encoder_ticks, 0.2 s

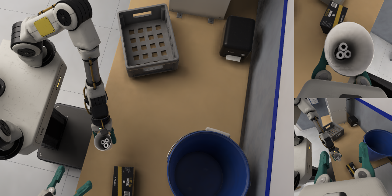R joints 48 6 11 98 -120 -101 -121, 412 -242 522, 28 87 -41, 96 -23 16, 72. L joints 17 47 44 127 141 10 -23, 382 -85 152, 21 -65 -73, -96 -29 -2, 54. Torso joints 810. Camera 631 -226 1273, -11 29 -95, 97 22 -4
2599,2118,2178,3162,684,899,673,72,2237,2580,2549,3497,3650,2163,1786,54,810

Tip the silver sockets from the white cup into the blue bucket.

2599,2118,2178,3162,683,900,673,72,2250,2475,2588,3471,3675,2116,1867,48,810
